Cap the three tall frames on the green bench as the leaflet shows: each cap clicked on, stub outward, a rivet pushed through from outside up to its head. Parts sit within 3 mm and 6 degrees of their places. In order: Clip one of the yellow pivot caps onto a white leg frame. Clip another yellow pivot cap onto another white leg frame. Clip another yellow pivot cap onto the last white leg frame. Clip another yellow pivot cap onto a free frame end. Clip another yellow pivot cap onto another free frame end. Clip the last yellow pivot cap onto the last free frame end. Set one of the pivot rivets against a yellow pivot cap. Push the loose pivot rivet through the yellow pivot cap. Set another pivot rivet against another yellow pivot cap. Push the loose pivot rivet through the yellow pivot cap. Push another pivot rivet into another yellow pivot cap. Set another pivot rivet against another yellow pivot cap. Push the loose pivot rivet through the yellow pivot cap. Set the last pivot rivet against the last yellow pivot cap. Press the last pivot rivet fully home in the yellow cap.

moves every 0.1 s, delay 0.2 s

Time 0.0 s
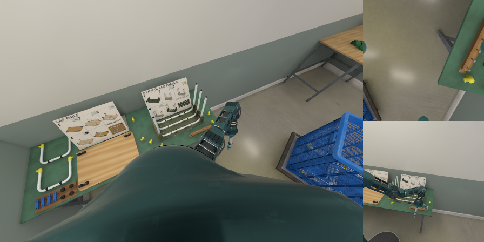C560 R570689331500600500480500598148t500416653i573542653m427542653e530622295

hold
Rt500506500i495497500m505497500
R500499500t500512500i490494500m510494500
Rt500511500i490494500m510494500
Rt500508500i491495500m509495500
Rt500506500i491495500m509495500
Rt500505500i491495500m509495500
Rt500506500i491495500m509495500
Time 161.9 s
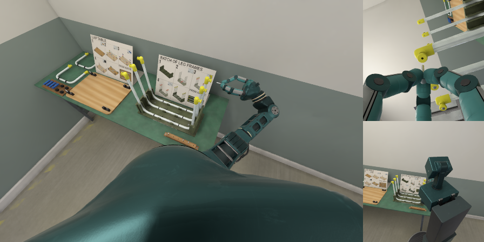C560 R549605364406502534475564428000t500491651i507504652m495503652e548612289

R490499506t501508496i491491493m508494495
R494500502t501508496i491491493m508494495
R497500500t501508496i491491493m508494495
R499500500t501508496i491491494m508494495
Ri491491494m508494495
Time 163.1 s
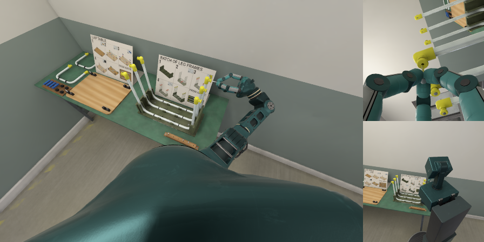C560 R545605366404503529479564426000t500491651i507504652m495503652e547611292

R497500500i491490493m508494495
R497500500i491490493m508494495
R497500500i491490493m508494495
Ri491490493m508494495
R498500500i491490493m508494495
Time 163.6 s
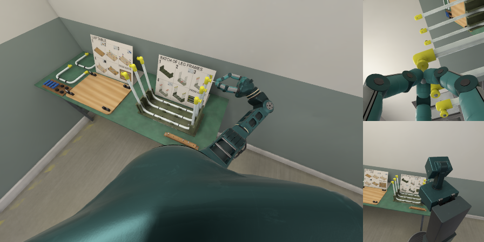C560 R544605366404503529479564426000t500491651i507504652m495503652e546612292

R497500501i491490493m508494495
R497500502i491490493m508494495
R498500501i491490493m508494495
Ri491490493m508494495
Ri491490493m508494495
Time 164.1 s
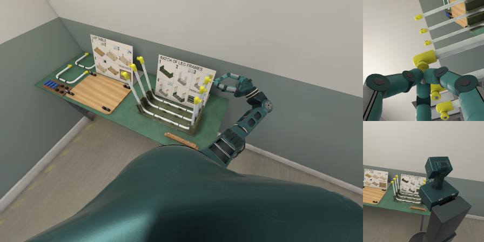C560 R542605367404503529479564426000t500491651i507504652m495503652e545613292

Ri491490493m508494495
R499500501i491490493m508494495
R497500502i491490493m508494495
R495500502t501509495i491490493m508494495
R494500502i491490493m508494495
R494500502i491490493m508494495
R496500502t501508496i491490493m508494495
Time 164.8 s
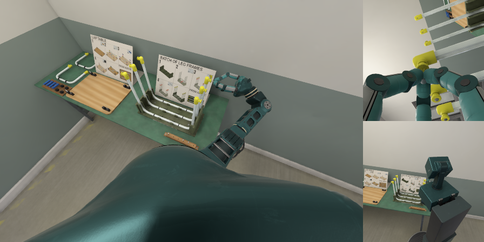C560 R541605368404503529479564426000t500491651i507504652m495503652e544613292

R497500502t501508496i491490493m508494495
Rt501508496i491490493m508494495
Rt501509495i490490492m509493494
Rt501508496i491490493m508494495
Ri491491494m507494495
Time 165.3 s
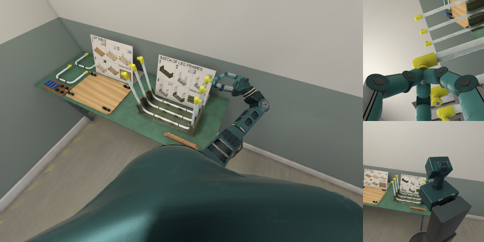C560 R539605368404502529479564426000t500492651i507504652m494503652e543614293

Rt500504498i496495497m504497498
Rt500499500i499500500m500500501
Ri501500500m499500500
Rt500498500i501501500m499501500
Rt500498500i502501500m498501499
Rt500497499i503502499m497502499
Rt500495500i505503500m493504499
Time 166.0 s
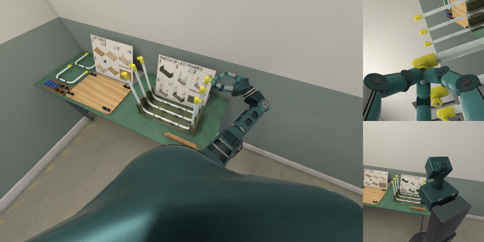C560 R539605368404503529479564426003t500489652i509505652m492504653e543614292

Rt500496501
Rt500497501
Rm498501501
R503500498i501501500
R509500496
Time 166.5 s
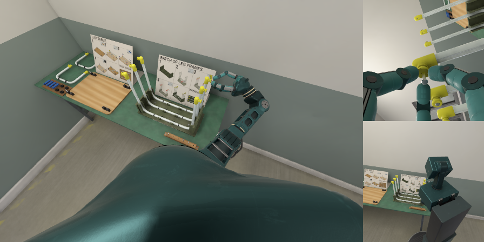C560 R539605368404503529479564426016t500484652i514508652m486508652e543614292

R512499494
R511499495
R505504493
R499509490
R495509492
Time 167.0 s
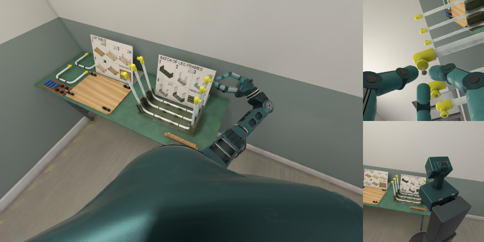C560 R544606366404502529479564426017t500484652i515508652m485509653e546612292

R494505497
R492501502
R490500504
R490500505
R492500504
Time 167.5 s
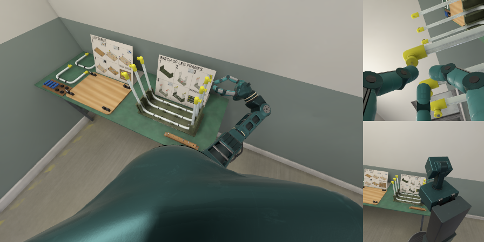C560 R541608364404503530479564426017t500484652i515508652m485509653e544616290

R495500503
R497500501
R497500501t500499501
Rt500498501
R501500499
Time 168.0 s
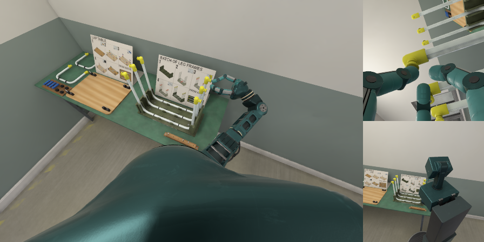C560 R538608366405502530479564426016t500484652i515508652m485509653e541617290

R508500496
R516496499t500498501
R523491505t500499500
R519490506t500501500
R510495503t500501500
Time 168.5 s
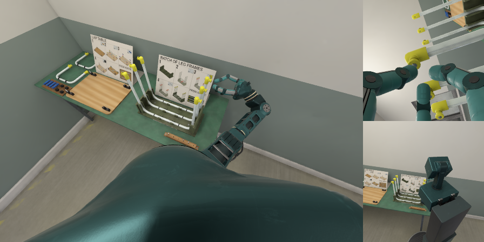C560 R544606366404502529479564426018t500482653i515508652m485509653e546612292

hold
R499500500500500500500
hold
hold
R504500499
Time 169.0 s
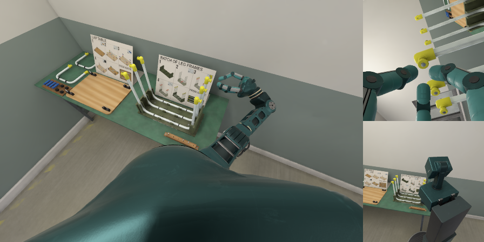C560 R546605367404502529479564426017t500483653i515508652m485508653e549609293

R509500497
R520498491499501499500
R532497485498503498500
R545493479496508496500
R553489475494511494500
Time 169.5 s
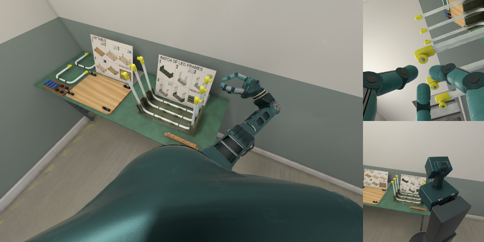C560 R554605363405504531478564426017t500483653i515508652m485508653e554603292

R557486472492513493500
R556484470492513493500
R555482469492514493500
R554481469492515493500
R553481468492515493500
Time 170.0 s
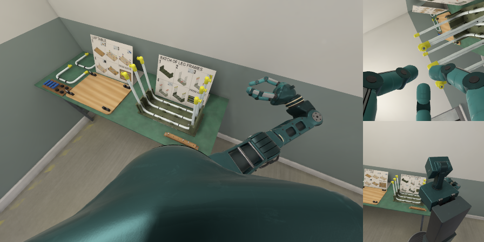C560 R584598350416519550468557424017t500483653i515508652m485508653e567596279

R552480467492516493500
R551480467492516493500
R550480467492517493500
R546481469493516493500
R540483472493515494500
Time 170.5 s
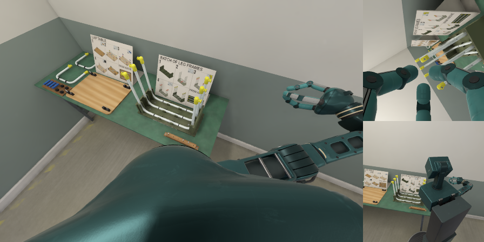C560 R612588333437537568453551428017t500483653i515508652m485508653e576583266

R532486477494513495500
R524489482495510496500
R515493489497506497500
hold
R501499500
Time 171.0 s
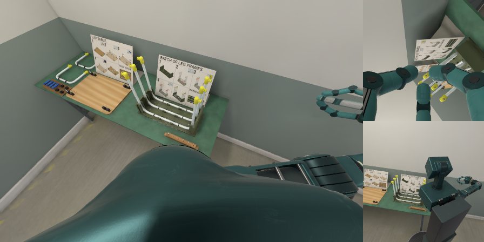C560 R628582322455548575443549434017t500483653i515508652m485508653e580575259

hold
hold
hold
B500500501
B500500505
B500500514
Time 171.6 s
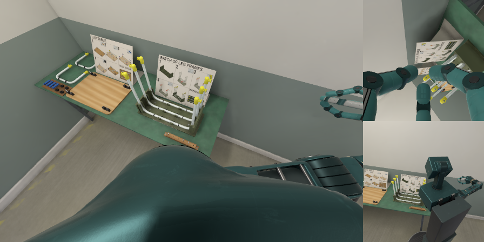C560 R628582322455549575443549434017t500483653i515508652m485508653e580575258

B500500525
R499500501 B500500535
B500500543
R499500501 B500500551
R499500501 B500500559
